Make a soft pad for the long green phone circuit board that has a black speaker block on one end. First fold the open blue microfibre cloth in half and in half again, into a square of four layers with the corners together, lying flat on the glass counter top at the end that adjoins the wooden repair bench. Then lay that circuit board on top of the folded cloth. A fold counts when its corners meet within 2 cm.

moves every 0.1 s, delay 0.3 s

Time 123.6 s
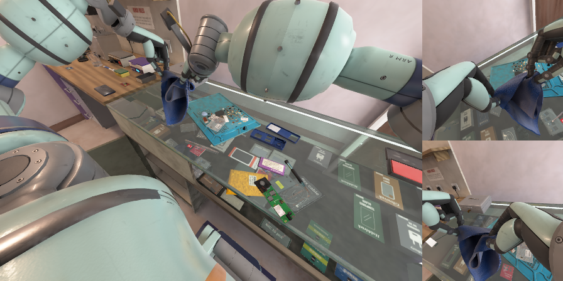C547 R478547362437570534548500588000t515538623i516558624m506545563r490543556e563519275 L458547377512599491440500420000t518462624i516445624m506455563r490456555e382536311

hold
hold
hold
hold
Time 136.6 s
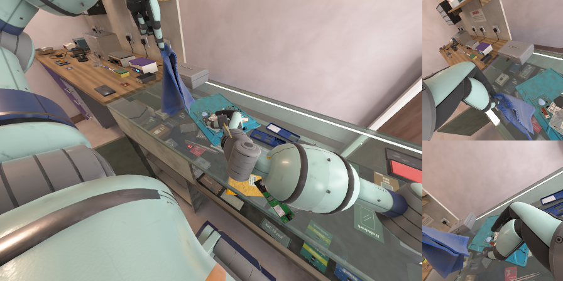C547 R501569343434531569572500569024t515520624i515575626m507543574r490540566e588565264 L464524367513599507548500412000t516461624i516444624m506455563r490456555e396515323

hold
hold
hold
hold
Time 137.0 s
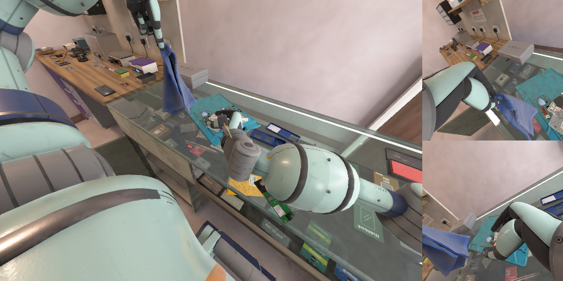C547 R501569343434531569572500569024t515520624i515575626m507543574r490540566e588565264 L464524367513599507548500412000t516461624i516444624m506455563r490456555e396515323

hold
hold
hold
hold
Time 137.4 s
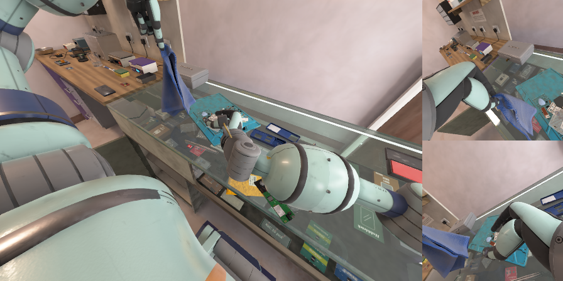C547 R501569343434531569572500569024t515520624i515575626m507543574r490540566e588565264 L464524367513599507548500412000t516461624i516444624m506455563r490456555e396515323

hold
hold
hold
hold
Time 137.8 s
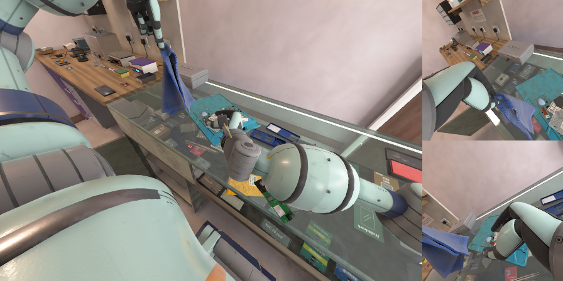C547 R501569343434531569572500569024t515520624i515575626m507543574r490540566e588565264 L464524367513599507548500412000t516461624i516444624m506455563r490456555e396515323

hold
hold
hold
hold
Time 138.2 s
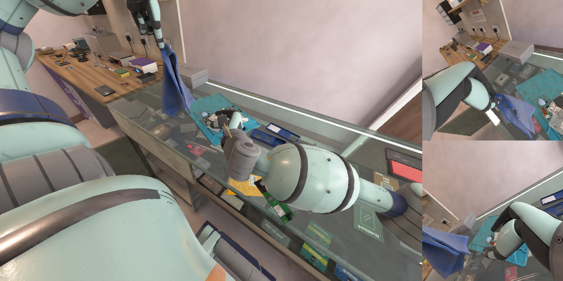C547 R501569343434531569572500569024t515520624i515575626m507543574r490540566e588565264 L464524367513599507548500412000t516461624i516444624m506455563r490456555e396515323

hold
hold
hold
hold
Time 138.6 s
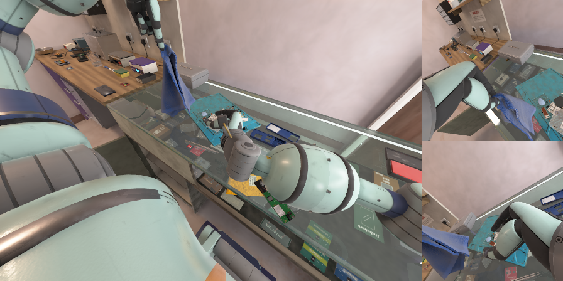C547 R501569343434531569572500569024t515520624i515575626m507543574r490540566e588565264 L464524367513599507548500412000t516461624i516444624m506455563r490456555e396515323

hold
hold
hold
R491501501502503502500t500502500i499499500e491515500
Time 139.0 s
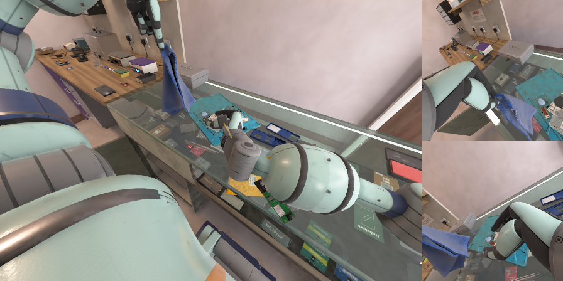C547 R501569343434531569572500569024t515520624i515575626m507543574r490540566e588565264 L464524367513599507548500412000t516461624i516444624m506455563r490456555e396515323

R482502502505506504500t500504500i499495500e476529502
R474503503507509505500t500505499i500495499r500500499e464536503
R470503505508510506500t500501500i500498500r500500499e456537501
R471504507507509505500t500501500i500497500r500500499e457530500
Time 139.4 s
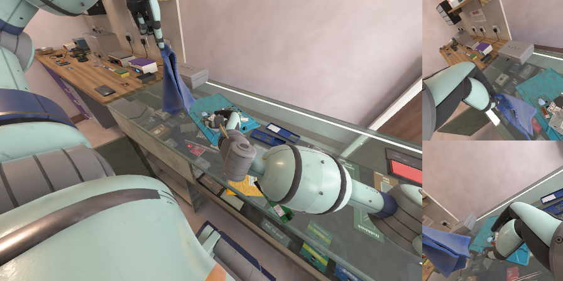C547 R497569344436527572575500566022t515521624i515573626m507543574r490540566e582571265 L464524367513599507548500412000t516461624i516444624m506455563r490456555e396514323

R475504508506508504500t501507499i501491498m500500498r500500499e462522499
R481503510504505503500t500499500i500499500m499500500r500500501e472516497
R485503513t500499500e481508499
R489502515e488499503
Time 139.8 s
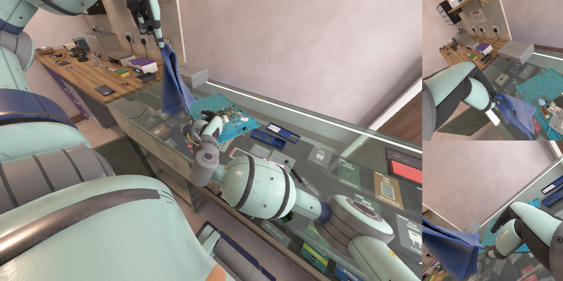C547 R486570347445515582583500555016t515524624i515568625m507543574r490540565e563584265 L464524367513599507548500412000t516461624i516444624m506455563r490456555e397514323

R489502515m500500501e490496505
R489501514e491495505
R491501513e492495504
R494500507
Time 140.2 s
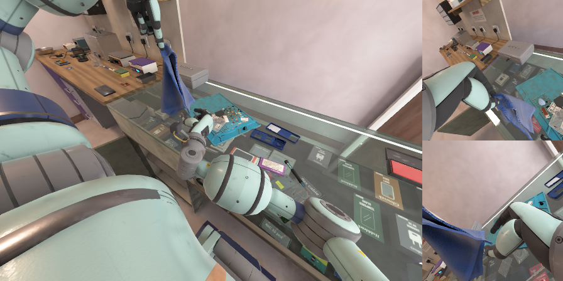C547 R480571354446512584584500554017t515524624i515569626m506543574r490540566e554585266 L464524368513599507548500412000t516461624i516444624m506455563r490456555e396515323

hold
hold
hold
hold
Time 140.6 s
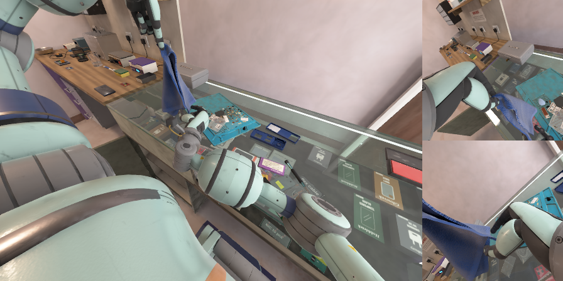C547 R478572358446513583584500554018t515524624i515570626m506543574r490540566e551584267 L464524367513599507548500412000t516461624i516444624m506455563r490456555e396514323

hold
hold
hold
hold
hold
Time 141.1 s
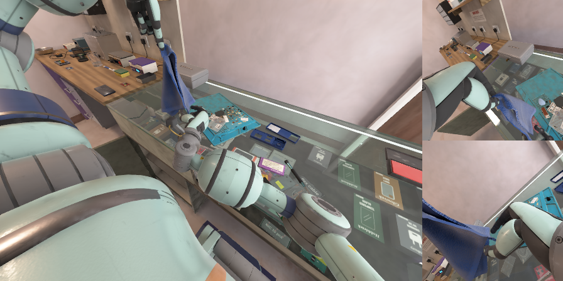C547 R478572358446513583584500554018t515524624i515570626m506543574r490540566e551584267 L464524367513599507548500412000t516461624i516444624m506455563r490456555e396515323

hold
hold
Ri500499500
Rt500504501i500495500
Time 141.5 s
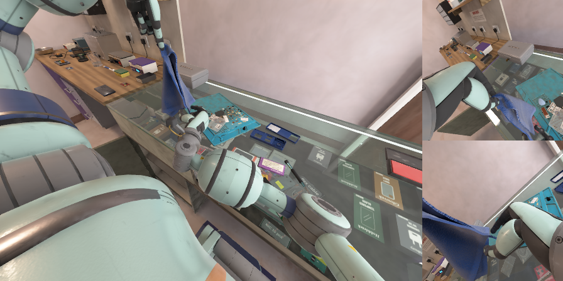C547 R478572358446513583584500554018t515524624i515569626m506543574r490540566e551584267 L464524367513599507548500412000t516461624i516444624m506455563r490456555e396515323

hold
Rt500504500i500494500
Rt500506500i500494500
Rt500506500i500494500
Ri501494500
Rt500505500i501494500
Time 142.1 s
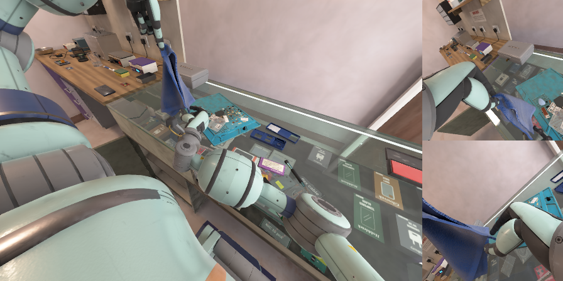C547 R478572358446513583584500554010t515528625i515563626m506543574r490540566e551584267 L464524367513599507548500412000t516461624i516444624m506455563r490456555e396515323

Rt500505500i501494500
Rt500506500i501494500
Rt500506499i501494499
Rt500506500i501493499
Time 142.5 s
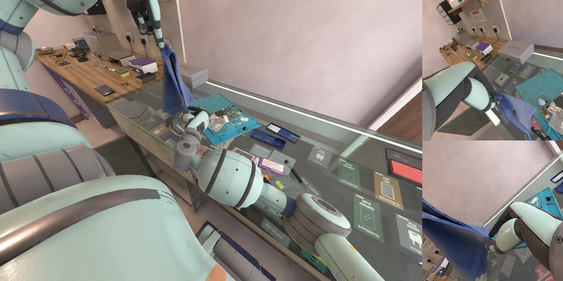C547 R478572358446513583584500554000t515535625i516556626m506543574r490540566e551584267 L464524367513599507548500412000t516461624i516444624m506455563r490456555e396515323

Rt500507499i501493498
hold
Rt500507498
Rt501514496i502487496m500500498r500500498
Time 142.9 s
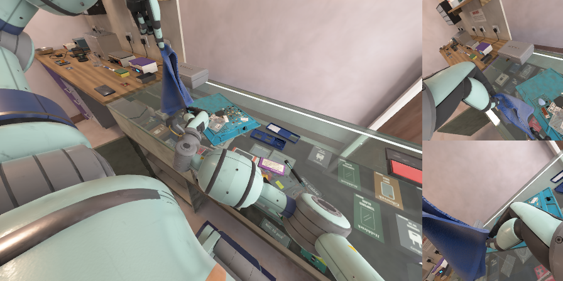C547 R478572358446513583584500554000t515537626i517553626m506543574r490540566e551584267 L464524367513599507548500412000t516461624i516444624m506455563r490456555e396515323

Rt501520493i503481493m500500497r500500497
Rt501521491i503479491m500500497
Rm500500497r500500497
Rt502520492m500500497r500500497
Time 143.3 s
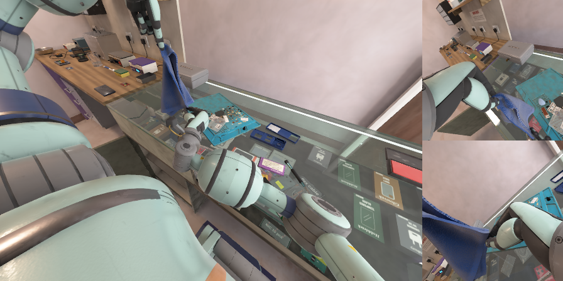C547 R478572358446513583584500554000t516539625i517553626m506543573r490540565e551584267 L464524367513599507548500412000t516461624i516444624m506455563r490456555e396515323

Rm500500497
Rm500500497r500500497
Rm500500497
Rm500500497r500501497
Rm500500497r500501497
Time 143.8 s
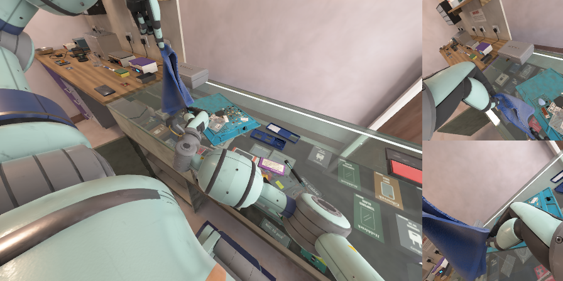C547 R478572358446513583584500554000t516538625i517552626m506543568r490540561e551584267 L464524367513599507548500412000t516461624i516444624m506455563r490456555e396515323

Rm500500497
Rm500501498r500501498
hold
Rm500501499r500502499
